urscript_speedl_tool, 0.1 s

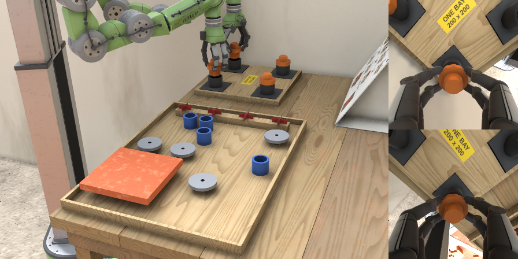R 48 606 1705, 0 100 0, 42 0 -91, 38, tips 19 -26 146, 18 28 146, -18 29 146, -18 -28 146. L 135 603 1884, 0 100 0, -93 0 -37, 40, tips 18 28 146, 18 -28 146, -18 -28 146, -18 28 146. Base. Camera 1515, -2 46 89, 100 5 0

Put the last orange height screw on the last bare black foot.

speedl(in_tool([-0.009, 0.000, 0.017, 0.00, 0.00, 0.00]), a=5) # right
rq_move(208) # right
set_thumb([0.000, 0.000, 0.000]) # right
set_index([0.000, 0.000, 0.010]) # right
set_middle([0.000, 0.010, 0.000]) # right
set_ring([0.000, 0.000, 0.000]) # right
speedl(in_tool([-0.020, -0.013, 0.032, 0.00, 0.00, 0.00]), a=5) # left
rq_move(205) # left
set_thumb([0.000, 0.000, 0.000]) # left
set_index([0.000, 0.000, 0.000]) # left
set_middle([0.000, 0.000, 0.000]) # left
set_ring([0.000, 0.000, 0.000]) # left
set_base([0.000, 0.000, 0.00])
